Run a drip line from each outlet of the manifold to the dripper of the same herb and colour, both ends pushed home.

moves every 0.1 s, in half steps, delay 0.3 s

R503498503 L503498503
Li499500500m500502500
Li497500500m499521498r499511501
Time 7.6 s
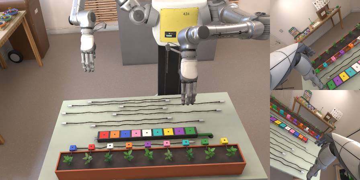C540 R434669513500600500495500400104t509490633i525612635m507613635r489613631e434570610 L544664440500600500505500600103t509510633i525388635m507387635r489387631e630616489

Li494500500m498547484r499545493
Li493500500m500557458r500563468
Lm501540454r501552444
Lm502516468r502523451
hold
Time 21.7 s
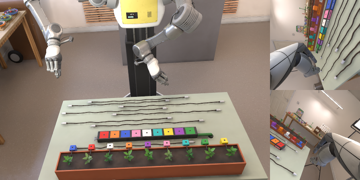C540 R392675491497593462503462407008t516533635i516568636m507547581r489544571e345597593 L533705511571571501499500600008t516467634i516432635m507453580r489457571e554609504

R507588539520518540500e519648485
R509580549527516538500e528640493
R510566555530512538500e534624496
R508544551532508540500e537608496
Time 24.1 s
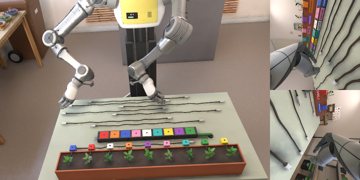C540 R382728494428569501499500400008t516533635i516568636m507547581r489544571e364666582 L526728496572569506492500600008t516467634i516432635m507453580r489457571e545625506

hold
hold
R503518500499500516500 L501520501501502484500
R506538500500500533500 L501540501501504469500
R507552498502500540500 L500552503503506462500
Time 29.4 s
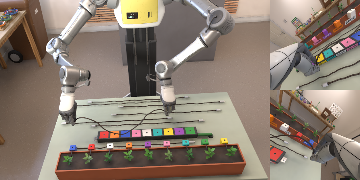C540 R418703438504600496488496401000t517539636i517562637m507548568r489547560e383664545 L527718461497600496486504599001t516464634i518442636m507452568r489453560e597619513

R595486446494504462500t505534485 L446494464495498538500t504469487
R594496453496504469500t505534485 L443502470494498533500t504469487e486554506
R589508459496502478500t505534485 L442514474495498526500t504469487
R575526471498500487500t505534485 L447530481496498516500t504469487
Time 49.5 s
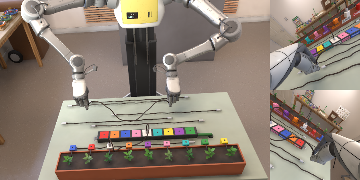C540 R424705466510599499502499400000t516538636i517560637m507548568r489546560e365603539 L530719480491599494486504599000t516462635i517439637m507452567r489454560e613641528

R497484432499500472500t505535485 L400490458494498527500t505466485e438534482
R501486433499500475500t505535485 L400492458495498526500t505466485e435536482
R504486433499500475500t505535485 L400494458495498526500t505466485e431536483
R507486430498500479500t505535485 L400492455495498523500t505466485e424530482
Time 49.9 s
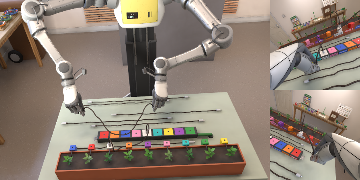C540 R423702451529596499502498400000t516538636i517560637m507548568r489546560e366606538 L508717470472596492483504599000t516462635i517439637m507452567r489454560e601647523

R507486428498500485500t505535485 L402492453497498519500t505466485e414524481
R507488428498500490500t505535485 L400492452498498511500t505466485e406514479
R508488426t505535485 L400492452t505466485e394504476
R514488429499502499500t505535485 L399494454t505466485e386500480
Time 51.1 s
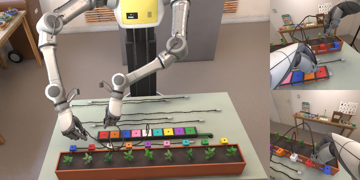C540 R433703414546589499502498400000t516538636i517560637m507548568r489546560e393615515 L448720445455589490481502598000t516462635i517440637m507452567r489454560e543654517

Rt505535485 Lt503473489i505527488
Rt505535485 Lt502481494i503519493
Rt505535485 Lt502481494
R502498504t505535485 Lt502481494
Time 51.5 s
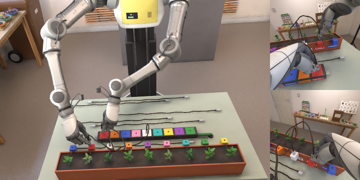C540 R435709414546589498501498400000t516538636i517560637m507548568r489546560e395620515 L447725445455589489481503598000t516462635i517440637m507452567r489454560e539657520

Rt505535485 Lt502481494
Rt505535485 L503498503t502481493
R503496506t505535485 L506498503t502481493
R505496507t505535485 Lt502481494
R503496506t505535485 Lt502481494
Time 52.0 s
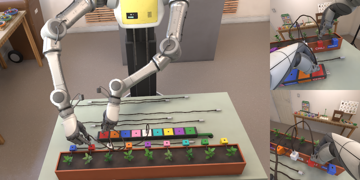C540 R435709414546589498501497400000t516538636i517560637m507548568r489546560e395620515 L447726445456589489481503598001t516462636i517439637m507452567r489454560e539657520

Rt505535485 Lt502481494
Rt505535485 Lt502480494
Rt505535485 Lt502480494
Rt505535485 Lt502480494
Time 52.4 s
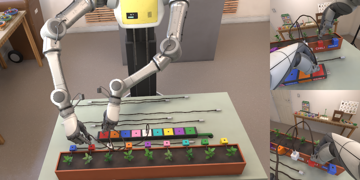C540 R435708415546589498501497400000t516538636i517560637m507548568r489546560e394620515 L447726445456589489481503598001t516463635i517439637m507452567r489454560e539657520

Rt505535485 Lt502481494
R503500506499500501500t505535485 L502498504500500497500t502481494
R503502506496500502500t505535485 L502500504498500493500t502481494
R503506506496500502500t505535485 L500504503498500493500t502481494
R502508504t505535485 L501508501t502481494
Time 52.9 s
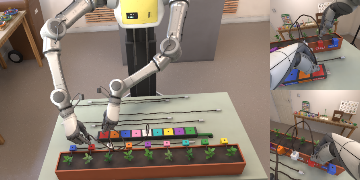C540 R435709415546589498501497400000t516538636i517560637m507548568r489546560e394620515 L447726445456589489481503598001t516462636i517439637m507452567r489454560e539657520

R502510504t505535485 L501510501t502481494
R503510503t505535485 L503510503t502481494
R503508503t505535485 L502508504t502481494
R502506504t505535485 L503506503t502481494
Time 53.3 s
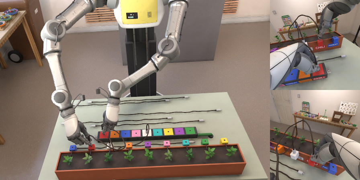C540 R435711415545589497501495400000t516538636i517560637m507548568r489546560e393623516 L447728445459591488481504598001t516462636i517439637m507452567r489454560e537658521

R503504506t505535485 L503504503t502481494
R503504506t505535485 Lt503478493i504521492
Rt505535485 Lt503475491i504524490
Rt505535485 Lt503472489i504527488
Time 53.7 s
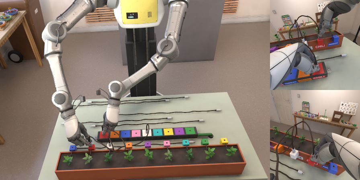C540 R435712415545589496501495400000t516538636i517560637m507548568r489546560e394624516 L447729445459590488481504598001t516462636i517439637m507452567r489454560e536659521

Rt505535485 Lt504469488i502531486
Rt505535485 Lt504467486i503533484
Rt505535485 Lt504465485i505535483
Rt505535485 Lt504466485i506535483
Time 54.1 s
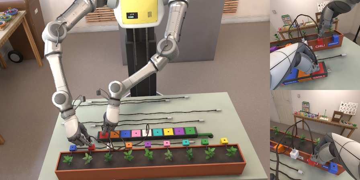C540 R436712415545589496501495400000t516538636i517560637m507548568r489546560e394625516 L447729445459590488481504598000t516462635i518439637m507452567r489454560e536659521

Rt505535485 Lt504466485
Rt505535485 Lt504465485
Rt505537483i508463481 Lt505463483i507537481
R502504504t505538482i508463480 L503502503t505462482i507538480e491492498
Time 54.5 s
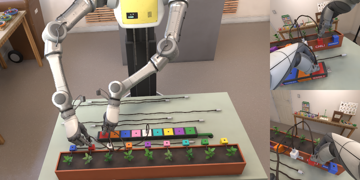C540 R435712415545589496501495400000t516538636i517560637m507548568r489546560e394625516 L447729445459590488481504598000t516462635i518440637m507452567r489454560e536659521

R502508504t505538482 L503506503t505462482e489490498
R502510504t505538482 L503508503t505462482e487492499
R502512504t505538482i508462480 L503512503t505462482e486496501
R503516503t505538482 L503514500t505462482e485496502
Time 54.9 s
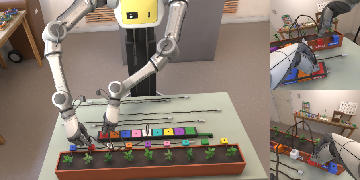C540 R435712415545589496501495400000t516538635i517560637m507548568r489546560e394625516 L447730445459590488481504598000t516461635i518439637m507452567r489454560e535657521

R503518503t505538482 L503516500t505462482e485498502
R502520504t505537482 L501518501t505462482e483500504
R502522504t505537483 L501520501t505462482e485502505
Rt505537483 Lt505462482
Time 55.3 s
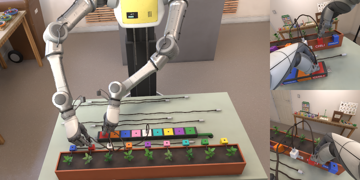C540 R436713415545589496501495400000t516539635i517560637m507548568r489546560e395626516 L447731445459590488481505598000t517461635i518439637m507452567r489454560e534656520

Rt505537483 Lt505462482
Rt505537483 Lt505462482
Rt505537483 Lt505462482
Rt505537483 Lt505462482
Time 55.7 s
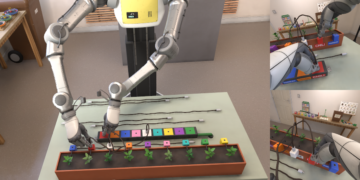C540 R436714415545589496501495400000t517539635i517561637m507548568r489546560e395627516 L447731445459590488481504598000t516461635i518439637m507452567r489454560e534655520

Rt505537483 Lt505462482
R503508503t505537483 L501508501t505462482
R503502503t504530487i506468485 L501504501t505462482i507538480
R502500504t501512496i502487496 L501504501t503471487i505530486m500500503r500501502
Rt500500499i500501500 L501502501t501489495i501510495m500502507r500502506
R502498504t500499500 Lt499503498i499495498m500500509r500502507
R502496504i500501500 L503498503t499505499i499491499m500501509r500501506
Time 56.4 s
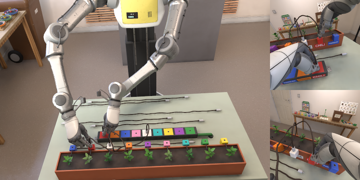C540 R435714415545589496501495400000t516538635i517561637m507548568r489546560e395627516 L447731445459590488481504598000t516462635i518440637m507452568r489454561e534655519

R496484504 L512484505t499505500i499491499r500501506
R486470506t500499500i500502500 L520468508i499494500m499500502
R469448510500500503500t499496499i499506498m500500502r500499503 L536450514501500499500t500501500i500499500m499500501
R457438518t499494499i499507498m500499505r500499506 L549440520501500496500e567460469
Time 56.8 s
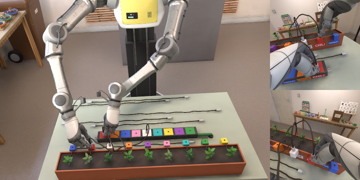C540 R435713415545589497501496400004t516536635i517563637m507548568r489546560e394625516 L448731445459590488481504598008t516467634i517432635m507453579r489456569e536654519

R449442535499500510500t499496499i499505499m500499504r500499506 L564442531501502490500m500500501e574452467
R450464557499500518500t500499500m500499507r500499506 L571456546502502483500e568452473
R457488580501500528500t500501500i500499500m500500505r500499505 L578478560506502473500e554458479
R463508596502500534500i500499500m499501504r500499504 L581496569507504466500e543464485
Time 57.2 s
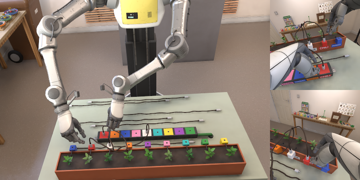C540 R427703418542591496501495400011t515531634i516569635m507547572r489545566e386614519 L457720449462592488481505598009t516468634i517431635m506453580r489457571e550647512

R465520609503500538500t500501500m499500502 L583508573507506460500e532468489
R467524610502500540500m500500502e472460528 L584510574507504460500e525470490
R467526610503500541500m500500502 L584514574507504460500e518474492
R465528609503500541500m500500502e483478522 L584514574508504459500e515478495
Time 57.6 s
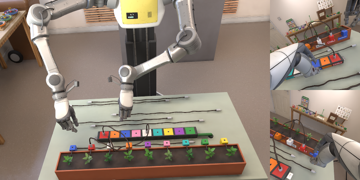C540 R417703436520598496502495400010t516532634i516569636m507547577r489544571e374605529 L474718462482598492485506599009t516468634i517431635m507453580r489457571e561639509

R465526609503502541500e473502530 L584512574508504459500e510480495
R465528612503502541500e470520532 L583508576508504459500e504482496
R465530612503500541500e472530531 L583506576505502459500e501484496
R464530611503500541500e481534523 L585504575507502457500
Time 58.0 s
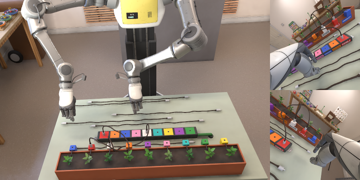C540 R409708458492600496502496400009t516533634i516569636m507547580r489544571e368600536 L492721477509600496489505599009t516468634i517431635m507453580r489457571e566634508

R465532609503500541500e483542522 L585504575508504459500
R465532609503502541500e488546513 L584502574508504459500
R467532610502502542500e491552513 L584502574507504460500
R467532608500500541500e494562513 L580504573505502459500e483498498
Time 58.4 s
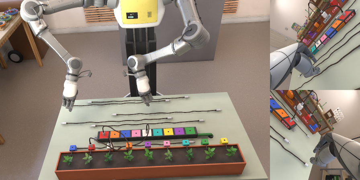C540 R400714480465594497502498400009t516533634i516569636m507547580r489544571e362606543 L510722492536593499493504600009t516468634i517431635m507453580r489457571e567632507

R470540598502500540500e500572508 L572514566507502460500e463496496
R475548580503502538500e507584504 L561524555505502462500e446498497
R484548553501502531500e515578495 L541532538504502469500e439502498
R493540531501502523500 L522532520505502477500e449510502
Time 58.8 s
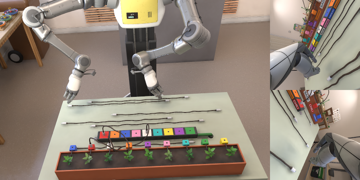C540 R392720502440580498502499400009t516533634i516569636m507547580r489544571e360617547 L527722506559581501496502600009t516468634i517431635m507453580r489457571e564631507

R499524513502500513500 L509522508504500487500e470510503
hold
L503500503
hold
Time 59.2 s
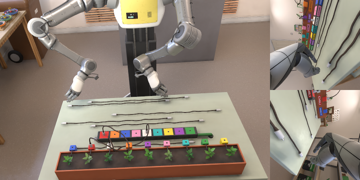C540 R389728509428570499501500400009t516533634i516569636m507547580r489544571e363629545 L533728511572570502498500600009t516468634i517431635m507453580r489457571e555633507

hold
hold
hold
R500498500 L501500501
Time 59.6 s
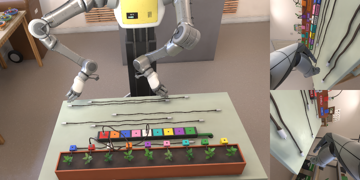C540 R389728509428569499501500400009t516533634i516569636m507547580r489544571e363630545 L533728511572569502497500600009t516468634i517431635m507453580r489457571e555633507

L501500501
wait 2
R503520500499500516500 L500520500501502484500
R504540501499500531500 L499542501499502469500
R507554501499502540500 L496554502500502462500
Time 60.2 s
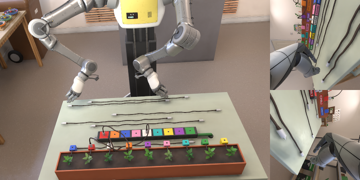C540 R388728509428569499501500400009t516533634i516569636m507547580r489544571e363629545 L533728511572569502497500600009t516468634i517431635m507453580r489457571e555633507

R507550501499502537500 L499550501500502465500
R506540503500500524500 L499540501500504476500
R504530504e528530490 L500530503
R502524504500500503500 L501522501
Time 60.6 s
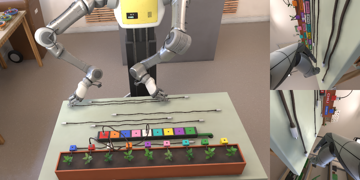C540 R388737508414550500500500400009t516533634i516569636m507547580r489544571e374645539 L533737511587550502498500600009t516468634i517431635m507453580r489457571e543645512

R501518501 L503520500
R501512501 L500514500
R501508501 L501510501t500498500
Rt501504500i501496500 Lt501490498i502508498m500500498r500500498
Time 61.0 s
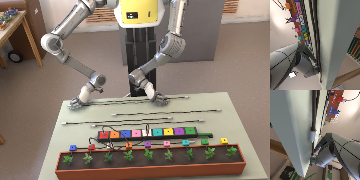C540 R389742509411546500500500400009t516532634i516569636m507547580r489544571e378650538 L533742511589546500500500600009t516468634i516432635m507453580r489457571e540649515

Rt501506500i501495500 Lt502482495i503516495m500500496r500500497
Ri501494500 Lt502478493i503520493r500500497
Rt501508499i501492499 Lt502479493m500500497r500500497
Rt501509499i501491499 Lt502481493m500500497r500500497
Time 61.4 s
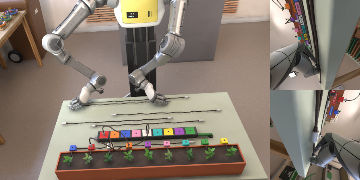C540 R389742509411545500500500400009t515532635i516568636m507547580r489544571e378650538 L533742511589545500500500600007t516467634i517433635m507453578r489457570e540650516

Rt502510499i502490499 Lt501481493m500500497r500500497
Rt502511499i502489499 Lt501481494i502514495m500500497r500499497
Rt502512498i502489498 Lt502481494m500500497r500499497
Rt502510498 Lt502481494m500500497r500499497
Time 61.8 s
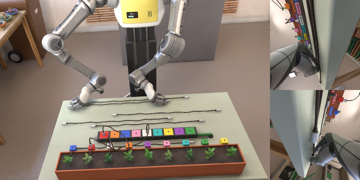C540 R389742509411545499500499400007t516533636i516566637m507547580r489544571e378650538 L533742511589545500500500600001t516463633i518439633m507453574r489457566e540650516

Rt503518495i503483495m500500499r500500499 Lt502480493i503515494m500500497r500499497
Rt503525492i504476492m500500496r500500497 Lt502480493m500500497
Rt504530489i505472488 Lt502480493m500499498r500499498
Rt504529489m500500497r500500497 Lt502480493m500499498r500498499
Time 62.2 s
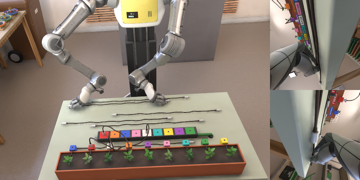C540 R389742509411545500500500400003t516535636i517562637m507547580r489544571e378650538 L533742511589545500500500600001t516463634i518439633m507453570r489455562e540650515

Rt504530489i505474489m500500497r500500497 Lt502480493
Rt504529489m500500497r500500497 Lt502480493
Rt504529489m500500497r500500497 Lt502480493
Rt504529489m500500497r500501497 Lt502480493
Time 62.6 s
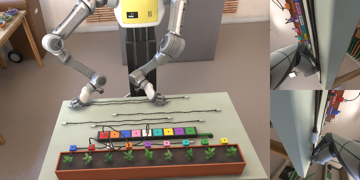C540 R389742509411545499500499400000t516537636i517560637m507547575r489544567e378650538 L533742511589545500500500600001t516463634i518439633m507452568r489453560e540650515

R500502500500502494500t504535486i506468485m500500497r500501497 L501500499500500508500t503474490i504521491
R501488496497504486500t505536485i507466484m500500497r500501497 L502484491501500514500t503472489i504522490e518468481
R502468489491508478500t505536484i507466483m500501497 L505458480498500523500t503473489i504523490e535438467
R505444480486512471500t505536484r500501498 L507428469499500531500t502477491i503521491
